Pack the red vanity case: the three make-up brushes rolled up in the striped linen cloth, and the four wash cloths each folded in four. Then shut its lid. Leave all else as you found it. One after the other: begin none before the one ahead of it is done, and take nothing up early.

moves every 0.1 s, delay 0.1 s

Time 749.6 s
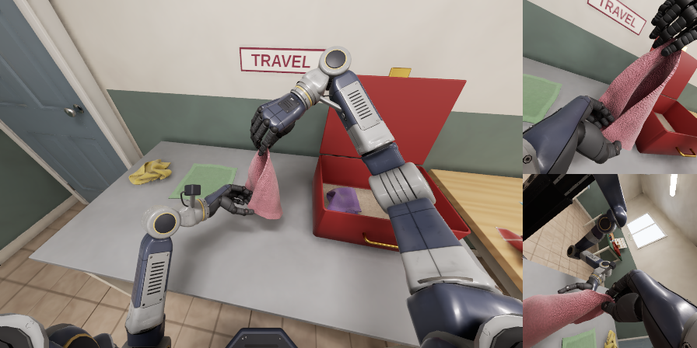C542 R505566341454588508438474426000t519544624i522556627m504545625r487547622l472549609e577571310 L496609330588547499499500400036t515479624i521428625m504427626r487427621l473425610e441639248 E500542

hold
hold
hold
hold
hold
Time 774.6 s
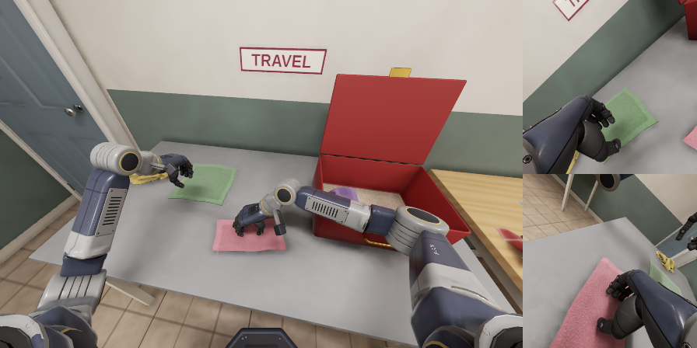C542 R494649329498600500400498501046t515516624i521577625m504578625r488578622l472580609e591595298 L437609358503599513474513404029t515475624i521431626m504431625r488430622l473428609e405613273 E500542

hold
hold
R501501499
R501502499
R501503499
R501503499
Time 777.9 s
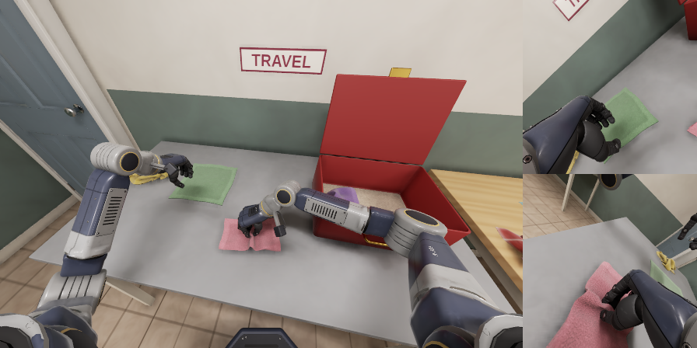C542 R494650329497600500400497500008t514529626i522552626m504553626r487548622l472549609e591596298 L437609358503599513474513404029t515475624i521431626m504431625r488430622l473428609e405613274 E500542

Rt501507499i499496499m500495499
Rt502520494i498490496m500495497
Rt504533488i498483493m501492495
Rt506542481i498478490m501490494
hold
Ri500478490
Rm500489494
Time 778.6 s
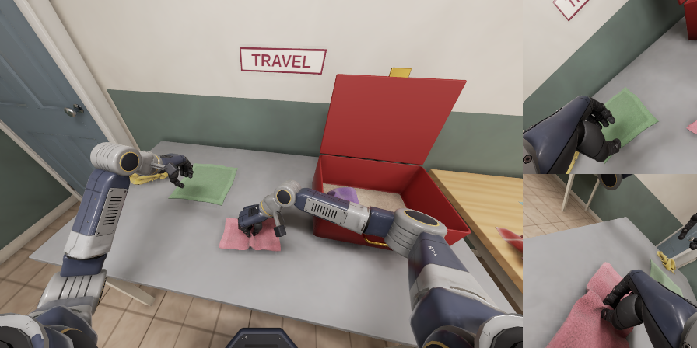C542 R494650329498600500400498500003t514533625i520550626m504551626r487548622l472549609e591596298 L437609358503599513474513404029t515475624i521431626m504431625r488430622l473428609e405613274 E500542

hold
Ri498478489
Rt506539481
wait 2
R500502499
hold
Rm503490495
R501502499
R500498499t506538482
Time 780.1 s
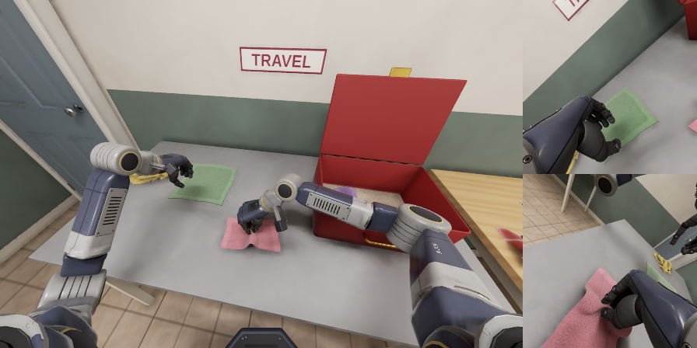C542 R494640329498600500400498500002t514533625i522550626m502551626r487547621l472549609e592591299 L437609358503599513474513404029t515475624i521431626m504431625r488430622l473428609e405613273 E500542

R502464498500501501500i497481491e504480505
R503464499500504501500e505482503
R505465500500507501500e506482502
R508465500500508501500t505535485i498481491e508482500
R511464500500508501500e510481498
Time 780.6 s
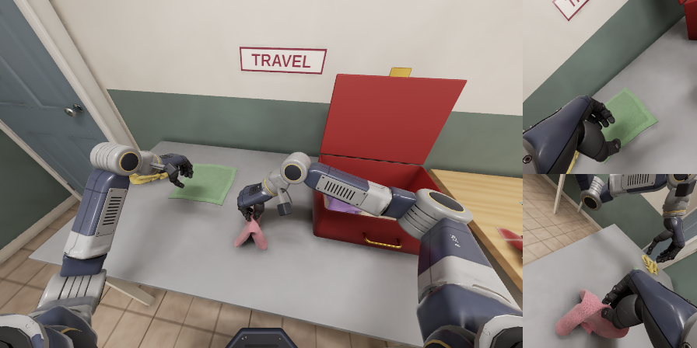C542 R496620329496600501400496509002t513533625i521551626m502550626r487547621l472549609e596581301 L437609358503599513474513404029t515475624i521431626m504431625r488430622l473428609e405613273 E500542

R514465501500508501500
R515467501500508500500
R516469502500508500500
R517471502500508501500
R519473501500510501500e513485491
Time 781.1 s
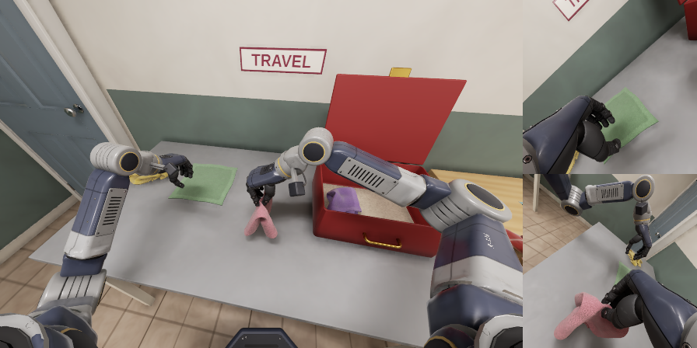C542 R504602331495600501403495525002t513534625i522550626m502551627r487547621l472549609e602572297 L437609358503599513474513404029t515475624i521431626m504431625r488430622l473428609e405613273 E500542

R521475501500512501500e516482488
R523476501500513501500
R525476501500513501500
R528477501500513500500
R531477502500514500500
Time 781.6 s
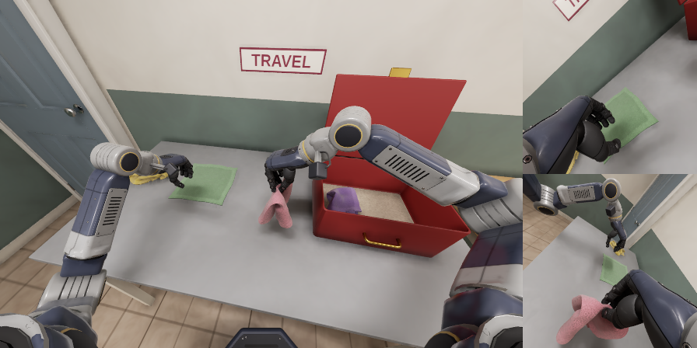C542 R518589332494600503412493547002t512534625i521550626m502551627r487547621l472549609e612564289 L437609358503599513474513404029t515475624i521431626m504431625r488430622l473428609e405613273 E500542

R532479502501514500500e517488479
R533481502501514500500e518490477
R534483501500513501500t507534486e516491476
R534487501500513501500 L500500499
R534491501500514500500
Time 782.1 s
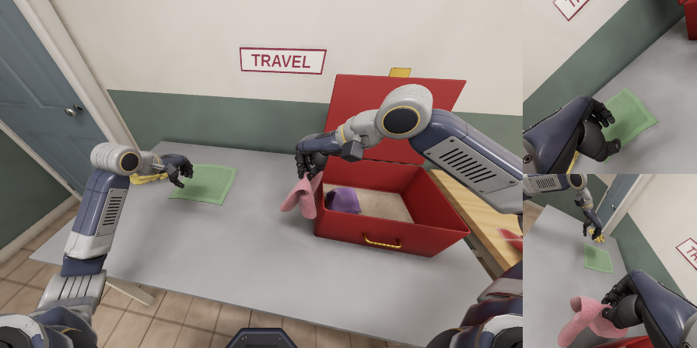C542 R536579333494600506428492569002t511534625i522550626m502552627r487547621l472549609e621559276 L437609358503599513474513404029t515475624i521431626m504431625r488430622l473428609e404613274 E500542

R534494501500514500500
R533497500500512500500
R533499500500511500500e510501477
R533499501500512500500e508498478
R534499500499512499500e507500480
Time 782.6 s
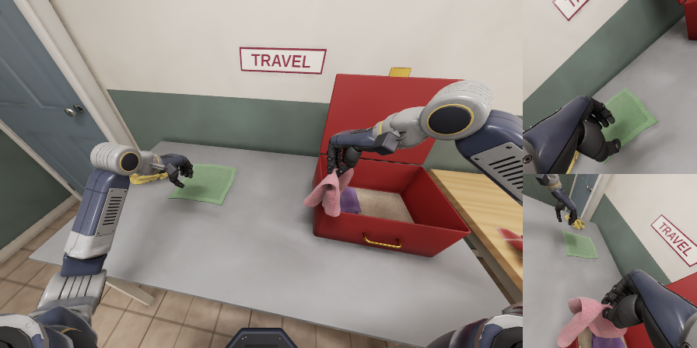C542 R553578334495600507445491583002t511534625i522550626m502552627r487547621l472549609e626560265 L437609358503599513474513404029t515475624i521431626m504431625r488430622l473428609e404613274 E500542

R535500500499511499500e506501480
R535500500499511499500e506502480
R535499500499511499500e505500481
R535499500500511500500t508533486e504501481
R535500499500512500500e503503483
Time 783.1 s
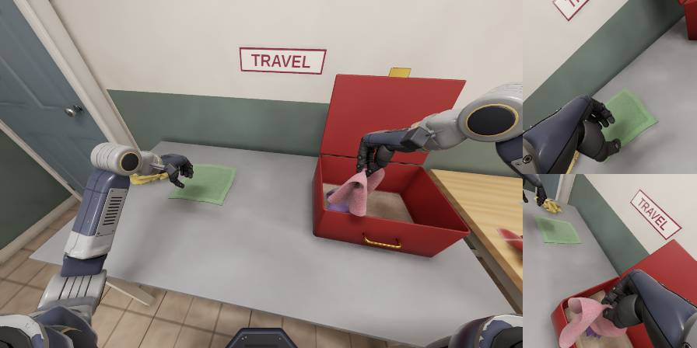C542 R575578335497600506466493594001t510535625i521550626m502552627r487547621l472549609e630560251 L437609358503599513474513404029t515475624i521431626m504431625r488430622l473428609e404613273 E500542

R535500499499512499500e503502484
R535499499499511499500e502499485
R535499499500511499500e501497485
R534499499500512499500
R534500499499512500500
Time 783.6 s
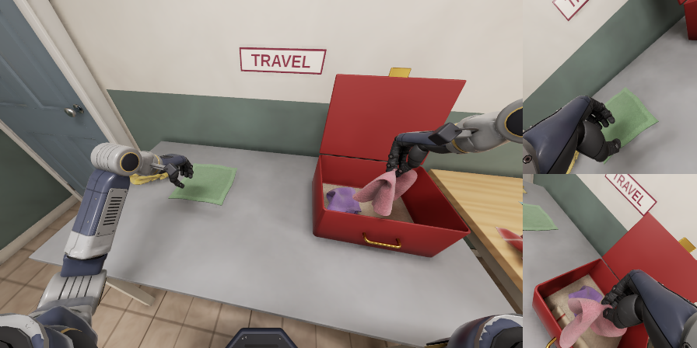C542 R595578335499600506488494599001t510535625i521550625m502552627r487547621l472549609e631560242 L437609358503599513474513404029t515475624i521431626m504431625r488430622l473428609e404613274 E500542

R534500498498510500500
R534501498498509500500e500498492
R536506498497509500500e500498493
R538510497497508499500e500502495
R538514497497508499500e500504496
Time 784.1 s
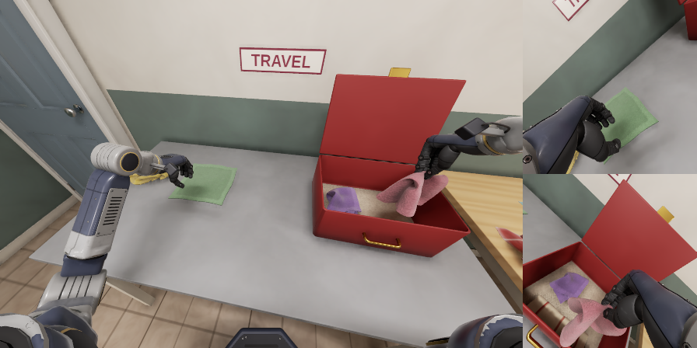C542 R615581334500600501505499600001t509535625i521549625m502553627r487547621l472549609e631561238 L437609358503599513474513404029t515475624i521431626m504431625r488430622l473428609e404613274 E500542

R535517497496508500500e500506498
R526519498496507500500e500505501
R517519499497507500500e500503502
R508512499498505500500
R502503499
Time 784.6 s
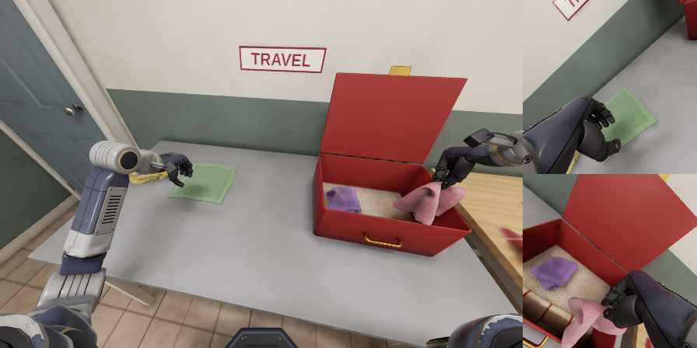C542 R628589333498600494518506598001t509535625i521549625m502553627r487547621l472549609e631563237 L437608358503599513474513404029t515475624i521431626m504431625r488430622l473428609e404613274 E500542

hold
hold
hold
hold
hold
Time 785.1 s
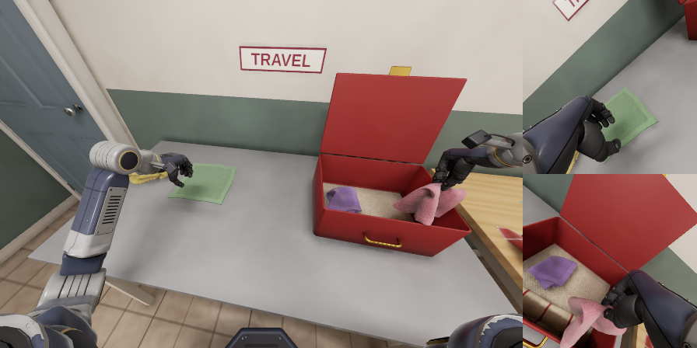C542 R628589333499600494518506598001t509535625i521549625m502553627r487547621l472549609e631563237 L437608358503599513474513404029t515475624i521431626m504431625r488430622l473428609e404613274 E500542

R498499499
hold
hold
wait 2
R499511500498500500500
R500524501496500501500
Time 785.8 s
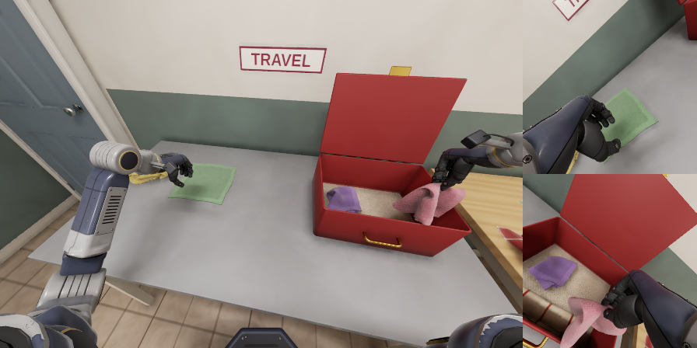C542 R628590333499600494518506598001t509535625i521549625m502553627r487547621l472549609e631563237 L437608358503599513474513404029t515475624i521431626m504431625r488430622l473428609e404613274 E500542

R500532501496500501500
R500534500496500500500e500511503
R499528500497500500500
R499520500498501500500
R499510499
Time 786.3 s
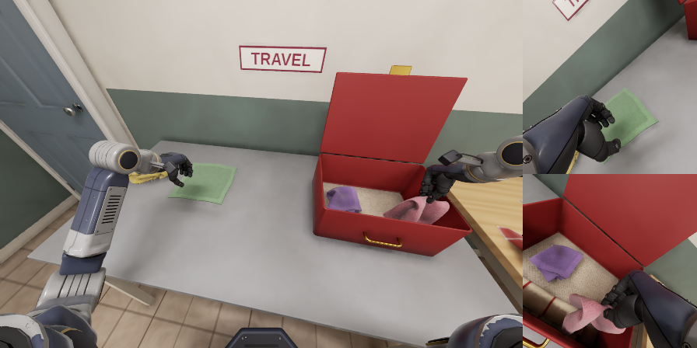C542 R627606334498599487518513597001t509535625i521549625m502553627r487547621l472549609e631569239 L437608358503599513474513404029t515475624i521431626m504431625r488430622l473428609e404612274 E500542

hold
R500499498500500500500
hold
hold
hold
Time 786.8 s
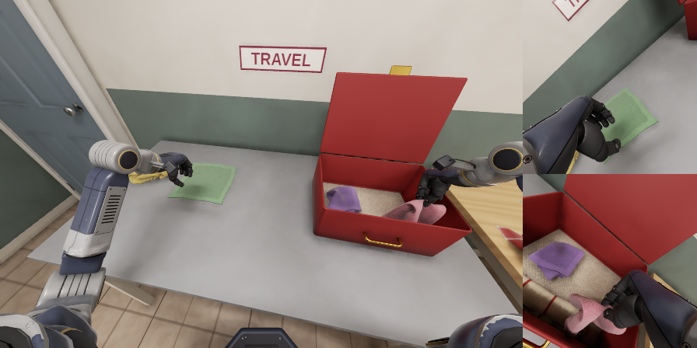C542 R628608334497599486518514597001t509535625i521549625m502553627r487547621l472549609e631570239 L437608358503599513474513404029t515475624i521431626m504431625r488430622l473428609e404612274 E500542

hold
hold
hold
hold
hold
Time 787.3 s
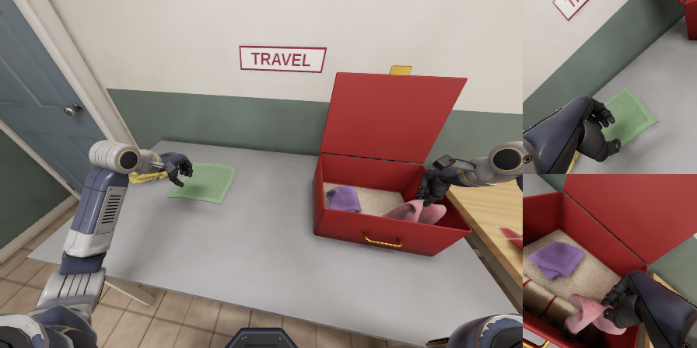C542 R628608334497599486518514597001t509535625i521549625m502553627r487547621l472549609e631570239 L437608358503599513474513404029t515475624i521431626m504431625r488430622l473428609e404612274 E500542

hold
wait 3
R500502501499500500500
R500506503
R500510505498500501500
R500512507497500501500
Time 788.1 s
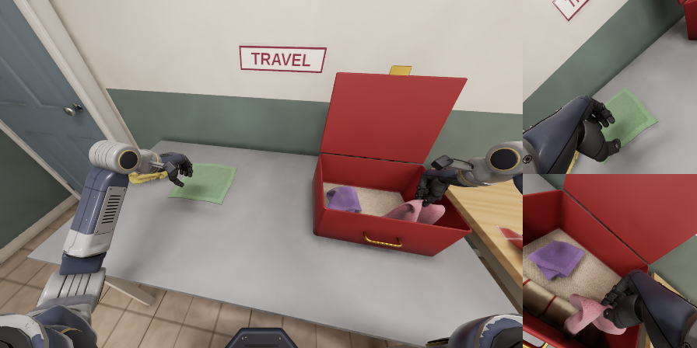C542 R628610335497599485518515597001t509535625i521549625m502553627r487547621l472549609e631571241 L437608358503599513474513404029t515475624i521431626m504431625r488430622l473428609e404612274 E500542

R501512508
R501512509498500500500
R501511509498500500500
R501510510498500500500
R502510511
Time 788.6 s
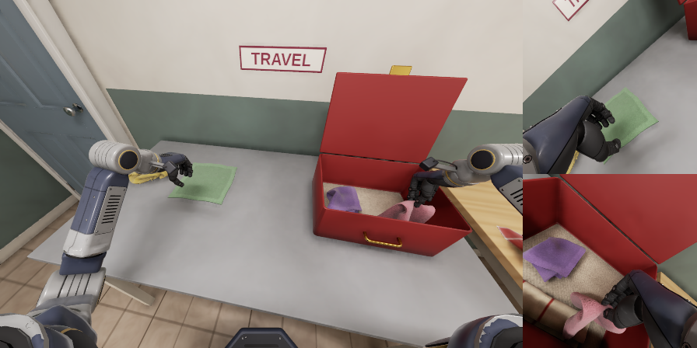C542 R629617340496598480518520596001t509535625i521549625m502552627r487547621l472549609e630573248 L437608358503599513474513404029t515475624i521431626m504431625r488430622l473428609e404612274 E500542

R502509511
R501507512
R501506512e497500515
R502506513e497499514
R503506513e497499513
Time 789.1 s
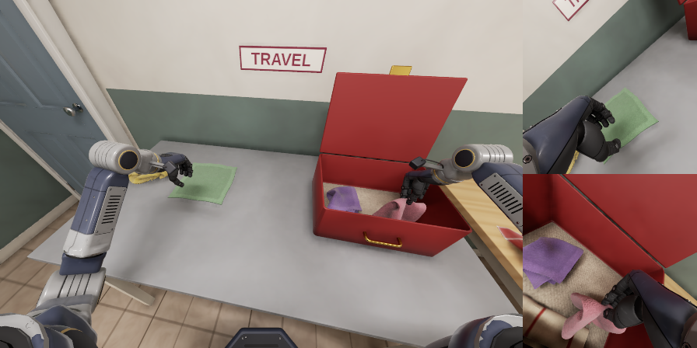C542 R630622347496598479518521596001t509535625i521549625m502552627r487547621l472549609e629574255 L437608358503599513474513404029t515475624i521431626m504431625r488430622l473428609e404613274 E500542

R502505513e496502514
R501504514501500500500e495504514
R502505513e495504513
R502505512501500499500e496501513
R502506512502500499500
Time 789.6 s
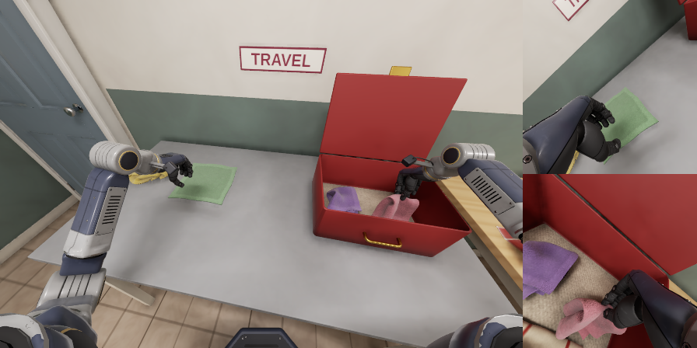C542 R631625354496598480518520596001t509535625i521549625m502552627r487547621l472549609e627575261 L437608358503599513474513404029t515475624i521431626m504431625r488430622l473428609e404613274 E500542

R502506513
R501508512502500500500
R501509511
R502509511502500499500
R502508511502500499500
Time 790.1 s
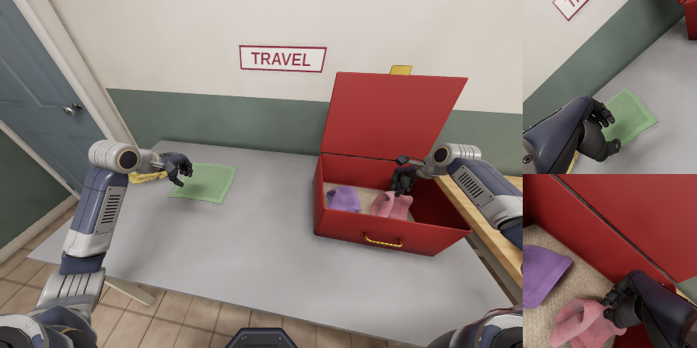C542 R633630362496598483518517597001t509535625i521549625m502553627r487547621l472549609e624578268 L437608358503599513474513404029t515475624i521431626m504431625r488430622l473428609e404612274 E500542

R501509510502500499500
R501510509503500499500
R501511508503500500500
R501511508503501500500
R501512508503501499500
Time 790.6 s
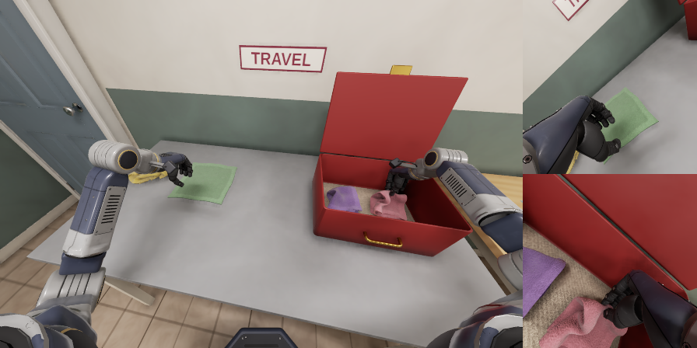C542 R634636368497599487518513598001t509535625i521549625m502553627r487547621l472549609e621581272 L437608358503599513474513404029t515475624i521431626m504431625r488430622l473428609e404612274 E500542

R501512507503500499500
R501512506
R500512505502500500500e495504506
R500510503503500499500
R500507501
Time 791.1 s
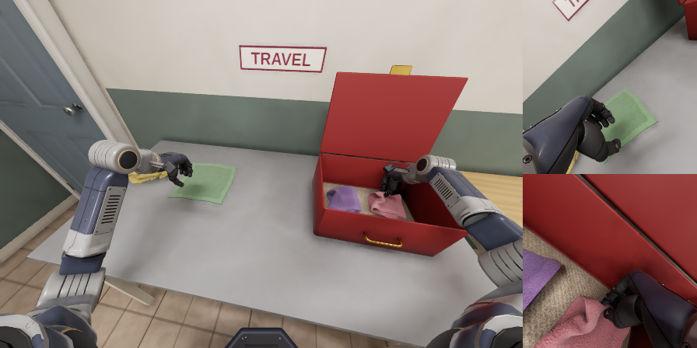C542 R635643372498600492518508598001t509535625i521549625m502553627r487547621l472549609e619585274 L437608358503599513474513404029t515475624i521431626m504431625r488430622l473428609e404612274 E500542

R500504500
hold
hold
R499501497502500500500i497483492
R498500496503500500500t508524491i498490495m503494495r500504501l500504500
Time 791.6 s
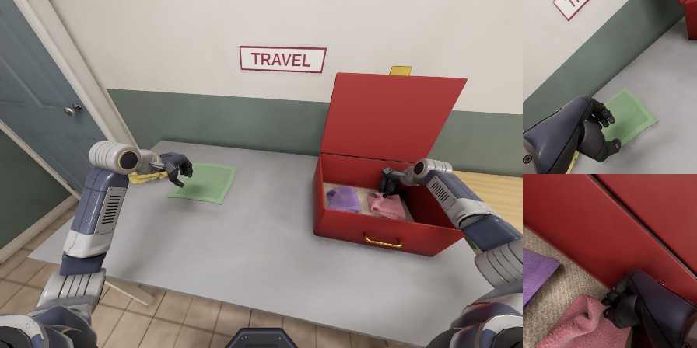C542 R635645373499600493518507598001t509535625i522549625m502553627r487547621l472549609e620586273 L437608358503599513474513404029t515475624i521431626m504431625r488430622l473428609e404612274 E500542

Rt506508497i499504500m501504498r500508500l499509500
R499500498501500500500t506496500i499509500m501510498r499519502l500515500
Rt506493500i500514500m501510498r500516500l500514500
Rt507492500i500512498m502508498r501510499l501507500
Rt504494500i500511499m501504500r501502499l501504500
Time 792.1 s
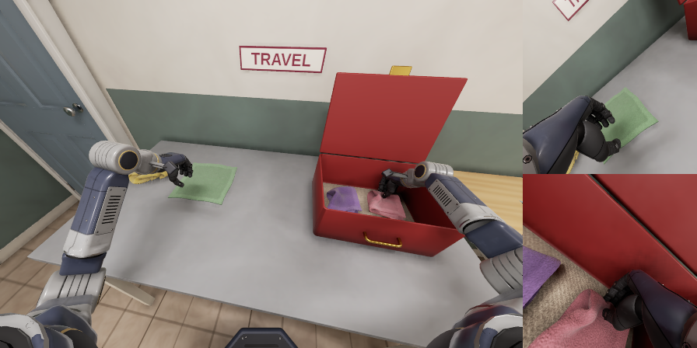C542 R635645372499600496518504598012t513533624i521559626m503562625r487563623l472563609e620587271 L437608358503599513474513404029t515475624i521431626m504431625r488430622l473428609e404612274 E500542

Rt503495500i500503500
Rt501497500i500498501m500503501
Rt499505499i500499500m500501500r500497500l500498500
Rt499515497i500496499m500498499
R499499500t500522494i500493498m500496499
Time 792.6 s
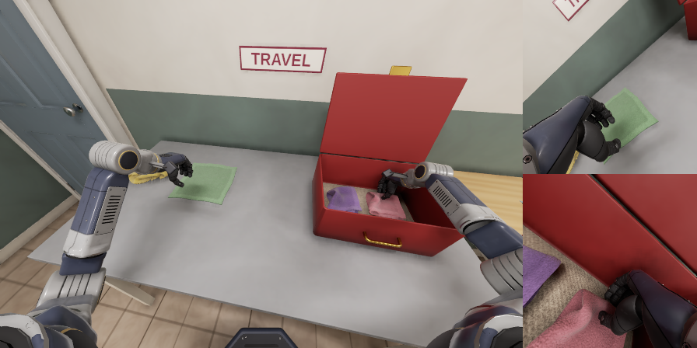C542 R635645372499600496518504598020t517529624i521566625m504563625r488564622l473565609e620587271 L437608358503599513474513404029t515475624i521431626m504431625r488430622l473428609e404612274 E500542

Rt501519494i499493498m500496499
Rt501511496r500499500l500499500
Rt500502500i500498500r500498500l500498500
R499498499t500497502i501500500m500499500
R499492499501500500500t500496502i500501500r500498500
R500484498502500500500t500495502i500501500r500498500l500498500
